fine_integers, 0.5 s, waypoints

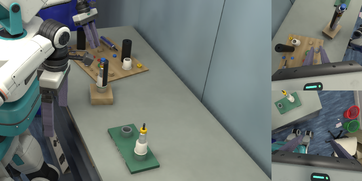R 300 -279 1152, 0 0 -100, 0 -100 0, 128. L 249 566 933, 40 -21 -89, -48 -88 0, 25. Base. Camera 557 -1138 1864, -4 83 -56, 99 12 10
29994,-27943,115167,-31412,1,-8,12800,24860,56550,93327,28601,-7295,6839,2546,0,0,0

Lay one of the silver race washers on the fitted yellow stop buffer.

30024,-27928,115156,-31405,1,-4,12800,34311,46844,97416,29733,-3977,7143,1753,0,-1,-3
